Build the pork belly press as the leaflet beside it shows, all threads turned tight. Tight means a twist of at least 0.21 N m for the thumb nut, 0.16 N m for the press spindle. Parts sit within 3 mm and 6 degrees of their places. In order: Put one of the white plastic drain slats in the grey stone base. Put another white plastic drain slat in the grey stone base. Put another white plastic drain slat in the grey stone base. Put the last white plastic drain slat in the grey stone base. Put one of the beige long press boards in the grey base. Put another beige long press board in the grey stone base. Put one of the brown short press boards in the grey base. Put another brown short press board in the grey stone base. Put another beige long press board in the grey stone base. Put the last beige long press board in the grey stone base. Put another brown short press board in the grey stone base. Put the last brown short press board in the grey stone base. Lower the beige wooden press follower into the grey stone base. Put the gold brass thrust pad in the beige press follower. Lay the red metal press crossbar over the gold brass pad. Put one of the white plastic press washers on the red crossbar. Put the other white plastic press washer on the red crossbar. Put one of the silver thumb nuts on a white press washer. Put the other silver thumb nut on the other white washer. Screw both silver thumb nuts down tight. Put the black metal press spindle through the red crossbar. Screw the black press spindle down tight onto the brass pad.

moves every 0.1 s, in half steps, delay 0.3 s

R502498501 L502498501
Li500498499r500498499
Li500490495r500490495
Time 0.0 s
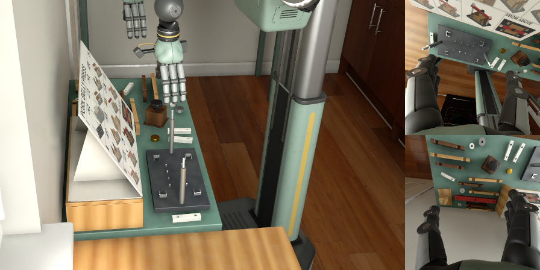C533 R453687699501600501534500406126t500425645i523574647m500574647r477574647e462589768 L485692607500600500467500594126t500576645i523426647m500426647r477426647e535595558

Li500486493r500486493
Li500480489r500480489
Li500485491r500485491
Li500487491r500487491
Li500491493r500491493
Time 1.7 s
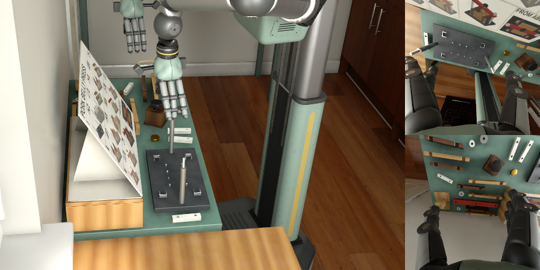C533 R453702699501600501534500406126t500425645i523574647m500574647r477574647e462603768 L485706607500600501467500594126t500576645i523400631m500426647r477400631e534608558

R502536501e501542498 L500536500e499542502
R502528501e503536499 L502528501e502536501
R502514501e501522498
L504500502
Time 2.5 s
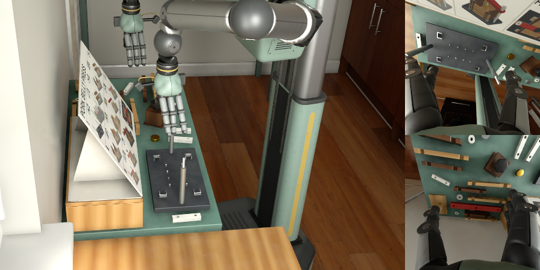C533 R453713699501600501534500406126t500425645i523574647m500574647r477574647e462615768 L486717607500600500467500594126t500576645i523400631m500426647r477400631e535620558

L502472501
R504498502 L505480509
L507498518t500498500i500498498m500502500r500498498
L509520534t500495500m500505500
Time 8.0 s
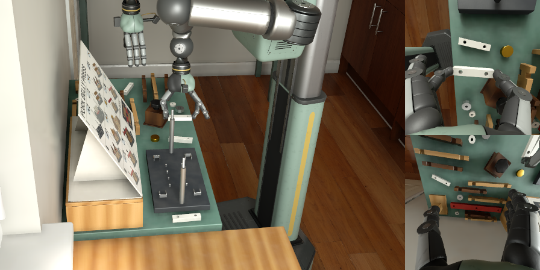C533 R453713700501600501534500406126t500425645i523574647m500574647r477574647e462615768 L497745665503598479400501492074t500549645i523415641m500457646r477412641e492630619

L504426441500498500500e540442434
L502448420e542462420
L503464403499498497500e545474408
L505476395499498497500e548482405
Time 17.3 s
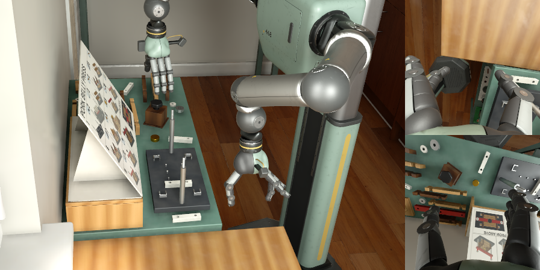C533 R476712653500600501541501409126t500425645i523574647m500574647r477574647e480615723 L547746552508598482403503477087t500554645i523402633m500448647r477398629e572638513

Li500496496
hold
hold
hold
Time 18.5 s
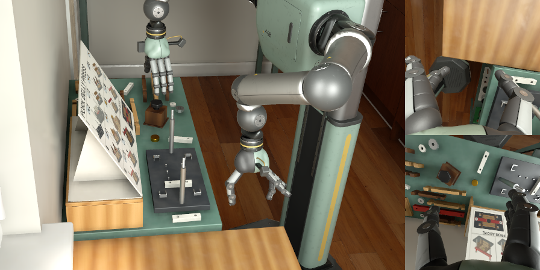C533 R475713654501600501541500409126t500425645i523574647m500574647r477574647e479615723 L546743553508598481403503477087t500554645i523403634m500448647r477398629e573636513

L451518503504500500500
L431524502519502503500i500496497m500499500
L417524498532504508500i500497498
L409524496542504511500i500496496e525524488
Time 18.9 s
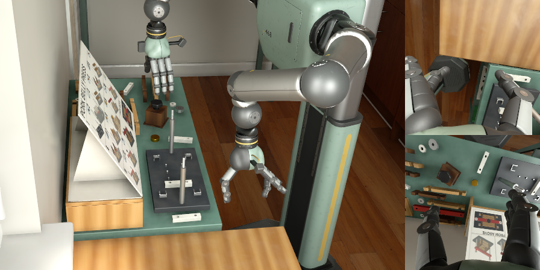C533 R475713654501600501541500409126t500425645i523574647m500574647r477574647e479615723 L539744553508598483403504477088t500554645i523401632m500448647r477398629e569637515

L406522497543506512500i500499499e514522491
L408518498533504511500i500498498
L416514500520502509500
L435512503511502506500
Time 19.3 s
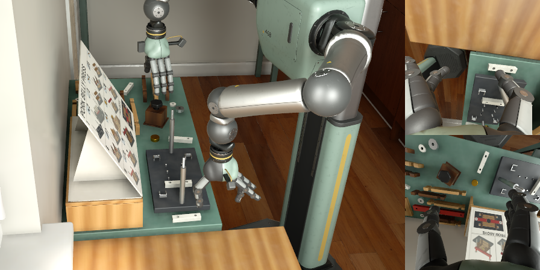C533 R476713654501600501541500409126t500425645i523574647m500574647r477574647e479615723 L519750554502599511402504482089t500554645i523399631m500447647r477398629e573642512

L457510504
L478514502
L494516499
L503512499
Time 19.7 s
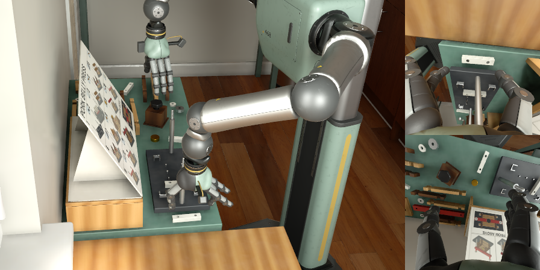C533 R475713654501600501541500409126t500425645i523574647m500574647r477574647e479615723 L504753554499598521401502484089t500554645i523399631m500447647r477398629e566645515

hold
hold
hold
L503508504
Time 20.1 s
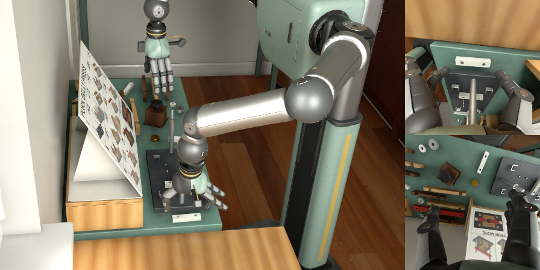C533 R475713654501600501541500409126t500425645i523574647m500574647r477574647e479615723 L503756554498598521401502484089t500554645i523399631m500447647r477398629e565647516

L503520504500498500500
L504528502
L504530502t500498500i500498498m500501500
L502524501t500495500m500504500
L502516501
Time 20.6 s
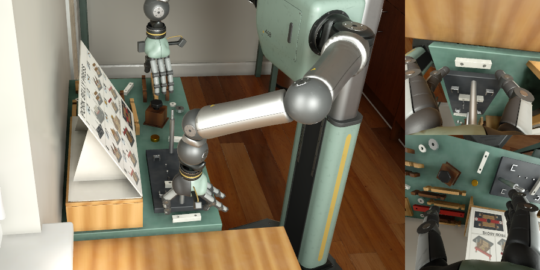C533 R475713654501600501541500409126t500425645i523574647m500574647r477574647e479615723 L503758554498598521402502483089t500554645i523399631m500447647r477398629e564649516

L502508501i500498498m500505500
Lm500505500
Lt500498500m500505500
Lt500497500m500504500
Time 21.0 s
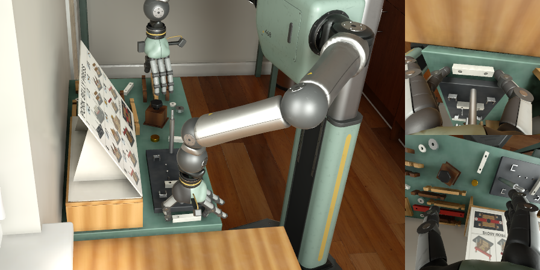C533 R475713654501600501541500409126t500425645i523574647m500574647r477574647e479615723 L503763554498598521402502483082t500551645i523399631m500450647r477398629e563652517

Lt500496500
Lt500498501i500498498m500504500
Lt500493500i500501500m500513499r500502502
Lt500487500i500504503m500521498r500506505
R502496501 L504496502t500486500i500506505r500508507
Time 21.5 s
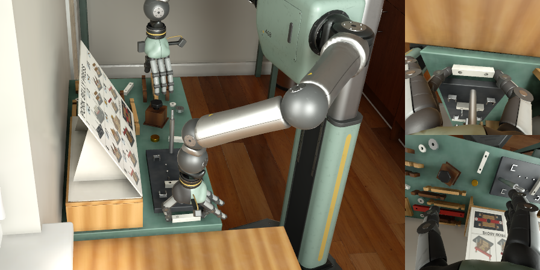C533 R475713654501600501541500409126t500425645i523574647m500574647r477574647e479615723 L502764554498598521402501483077t500550645i523400631m500454647r477398629e563652517

R502484501 L504482502t500483499i500505504m500521497r500507506
R501474503 L502462501i500503502r500506505
R500480513 L502436501i500503502m500521497r500506504e507460495
R496496525t500501500i500499500m500499500r500499500 L502416501t500485499r500505503
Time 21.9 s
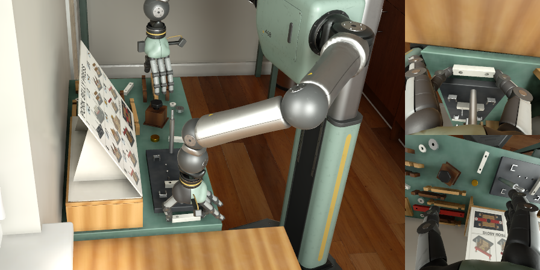C533 R475712654501600501541500409126t500425645i523574647m500574647r477574647e480614724 L503762554498598521402502483074t500549645i523407638m500457647r477404635e564651516

R489516542t500505500i500495500m500495500r500495500 L501402503i500503502m500520497r500503502
R480532558500502500500t500508500i500492500m500492500r500492500 L500394504t500486499i500503502r500505503
R475542573500512500500t500510500i500490500m500490500r500490500 L500390504m500519498r500506503
R472546582499520502500t500510500i500490500m500490500r500490500e517538566 L501394507r500504502
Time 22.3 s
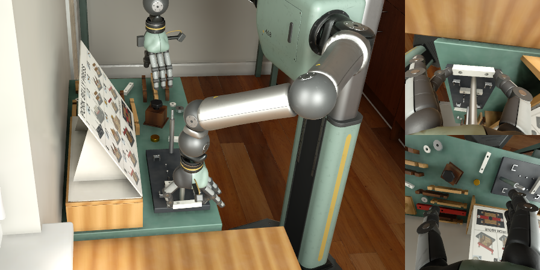C533 R474711659501600501541500409126t500426645i523572647m500572647r477572647e481615729 L503745554498598521402502483074t500549645i523410640m500457647r477411639e567641515

R471550589499524502500t500508500i500489500m500489500r500489500e522540569 L503398511501502498500r500504502e510450507
R471548589499526502500t500507499i500489499m500489499r500489499e525544568 L506410519t500486499m500521497r500504502e505454507
R471546589499526502500t500506499i500496499m500496499r500496499e528544563 L509440530t500485499m500522497e501470507
R469546588500526500500t500506500i500497500m500497500r500497500e531542557 L510470540r500503501e492486507
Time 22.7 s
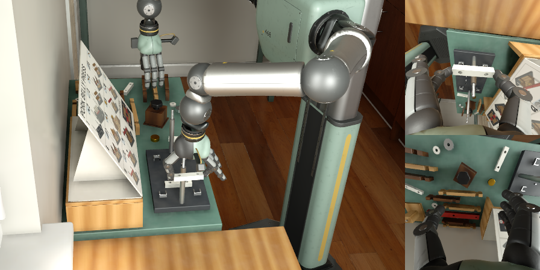C533 R467721676501600500530500404104t500438646i523559647m500559647r477559647e485623743 L503722555498598521401502483074t500548645i523413641m500456647r477416642e572631515

R469546588500526500500t500505500e531542553 L509494555r500503501e482498508
R469544588499524502500t500504501i500493500m500493500r500493500e533546549 L503510570503502499500r500503501e465504515
R470546590499526502500t500498500i500499500m500499500r500499500e534548546 L494524588e447508522
R470544590499526502500t500501500i500499500m500499500r500499500e535546541 L485530596
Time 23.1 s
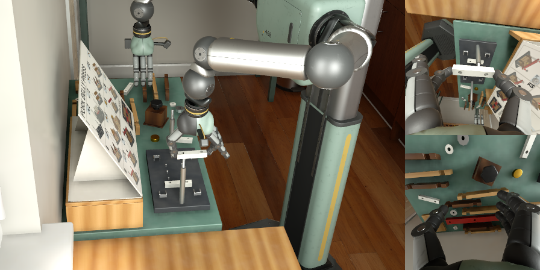C533 R460731696501600499510499400092t500444645i523553647m500553647r477553647e492633757 L505714564499598520401502483074t500548645i523413641m500456647r477421644e571626516

R468542589500526500500t500503499i500499500m500499500r500499500e529538531 L473534597500502500500
R469542588500526500500t500516500i500492500m500492500r500492500e523534524 L467538591
R469538583499524502500t500501499i500501500m500501500r500501500e520528518 L467546578502502501500
R474534577499520502500t500499500i500502500m500502500r500502500 L470556564
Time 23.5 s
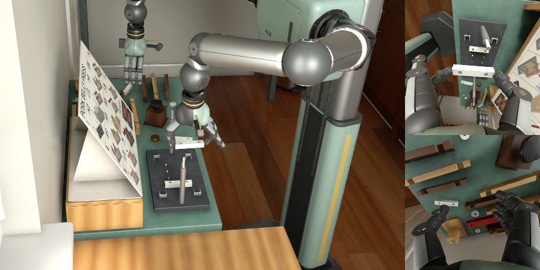C533 R453742716500600498490498400088t500445645i523550647m500550647r477550647e500643767 L501720584500598521401503485074t500548645i523413641m500456647r477422645e557629523

R481526560502512501500 L481576544
R486520543502504501500t500498500 L487592529
R493518521 L495590513
R501520507 L500578504499500502500
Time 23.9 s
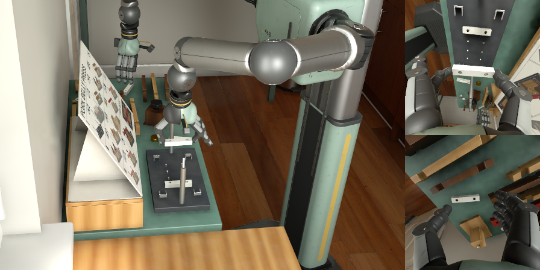C533 R447750732500600498476498403084t500448645i523550647m500550647r477550647e504648770 L495734599500598522401504486074t500548645i523413641m500456647r477422645e543637533

R502510501 L502554501
R503502499 L503534499
L504516497
hold
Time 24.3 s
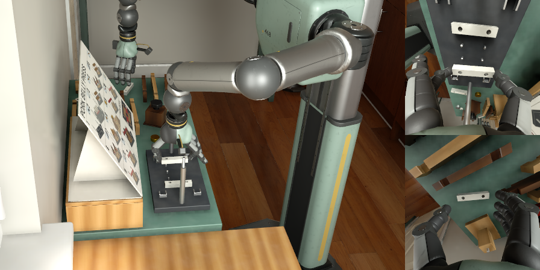C533 R446754736500600498476498403084t500448645i523550647m500550647r477550647e503649770 L493751601500598522401503486074t500548645i523413641m500456647r477422645e539647536

L503498499
hold
hold
hold
hold
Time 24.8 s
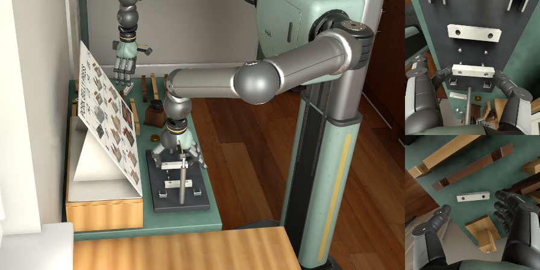C533 R446754735500600498476498403084t500448645i523550647m500550647r477550647e503649770 L493753601500598522401503486074t500548645i523413641m500456647r477422645e539649536

R503496499
R504494497 L504498497
L505498496
hold
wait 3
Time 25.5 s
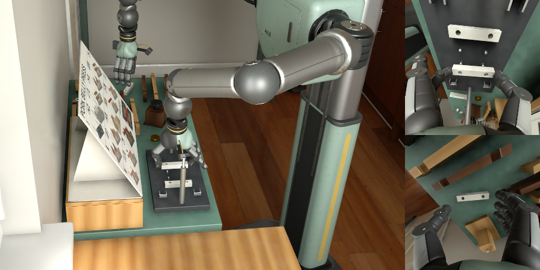C533 R446754735500600498476498403084t500448645i523550647m500550647r477550647e503649770 L494753601500598522401503486074t500548645i523413641m500456647r477422645e539649536

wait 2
L504500500
L506504501501500503500
L508504502
L506502501
L504504500
L503506499
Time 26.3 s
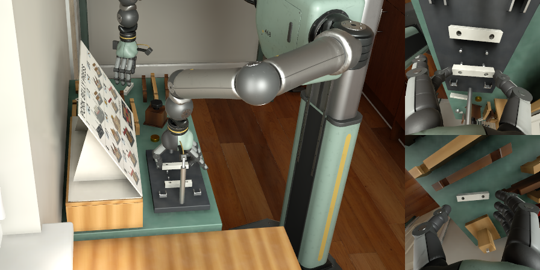C533 R446754735500600498476498403084t500448645i523550647m500550647r477550647e503649770 L494754601499598522401502486074t500548645i523413641m500456647r477422645e540650535

L503506499e493496505
L501508498e494500506
L503508499
L503508499
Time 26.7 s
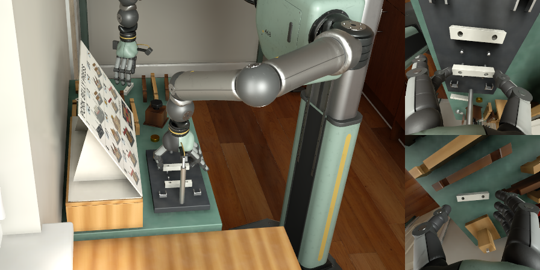C533 R446754735500600498476498403084t500448645i523550647m500550647r477550647e503649770 L495755601499598522401502486074t500548645i523413641m500456647r477422645e539650536

L503506499
L503508499
L503506499
hold
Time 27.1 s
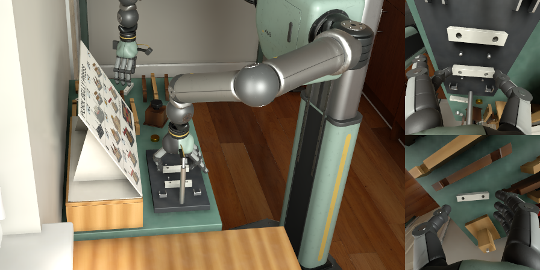C533 R446754735500600498476498403084t500448645i523550647m500550647r477550647e503649770 L495757601499598522401502486074t500548645i523413641m500456647r477422645e539651536

hold
Lt500489499m500517498
Lt500496500m500506500
Lt500501500m500499500
hold
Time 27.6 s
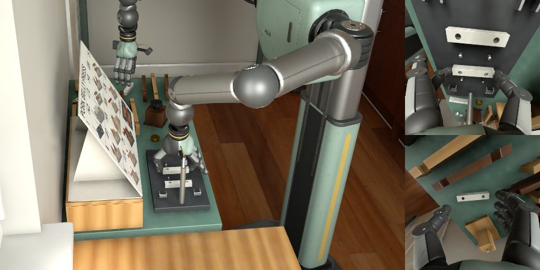C533 R446754735500600498476498403084t500448645i523550647m500550647r477550647e503649770 L495758602499598522401502486074t500548645i523413641m500456647r477422645e539651536

Lt500501500
Lt500501500m500499500
Lt500503500m500497500
Lt500507500i500495497m500492500r500492496
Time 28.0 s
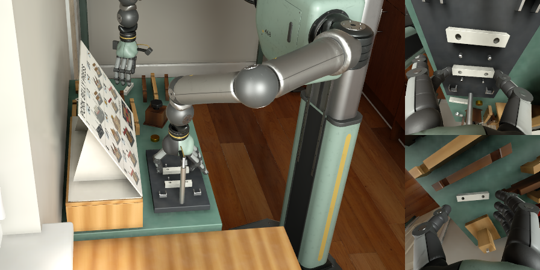C533 R446754735500600498476498403084t500448645i523550647m500550647r477550647e503649770 L495758601499598522401502486078t500550645i523413641m500454647r477422645e539651536

Lt500507500i500492494m500492500r500484491
Lt500504500i500492494r500483490
Li500492494r500484490
Li500491493r500490493
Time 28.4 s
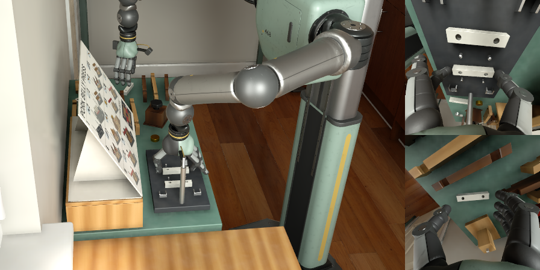C533 R446754735500600498476498403084t500448645i523550647m500550647r477550647e503649770 L495758601499598522401502486089t500555645i523409639m500448647r477416642e539651536

Lr500493494
Li500496496
hold
Lr500496496
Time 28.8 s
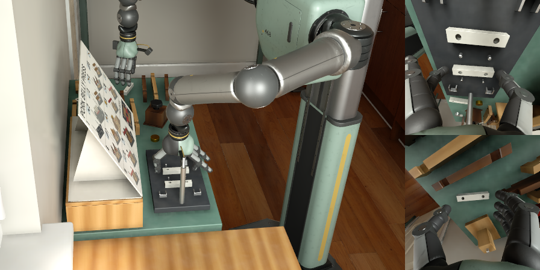C533 R446754735500600498476498403084t500448645i523550647m500550647r477550647e503649770 L495758601499598522401502486092t500556645i523399631m500446647r477399631e539651536

Li500496496r500496496
R504500497 Li500496496r500496496
R504512493
R505524491
R504532493
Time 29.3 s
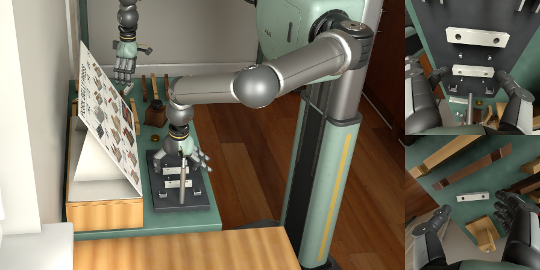C533 R446754735500600498476498403084t500448645i523550647m500550647r477550647e503649770 L495758601499598522401502486092t500556645i523401632m500446647r477402633e539651536

R502536496t500503500i500498500m500498500r500498500
R501532498t500502500i500499500m500499500r500499500 Li500496496r500496496
R503522499499500502500t500506500i500498500m500497500r500497500e492516494
R503510499t500501500m500499500r500499500
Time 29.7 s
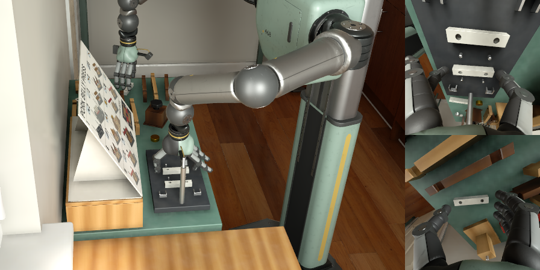C533 R446760734500600498476498403084t500448645i523550647m500550647r477550647e501650768 L495758601499598522401502486092t500556645i523401633m500446647r477402633e539651536

R504502502 Li500496496
Rt500504500i500496500m500496500r500497500 Lr500496496
Rt500510499i500494500m500494500r500494500
Rt500513499i500493500m500492500r500492500 Li500496496
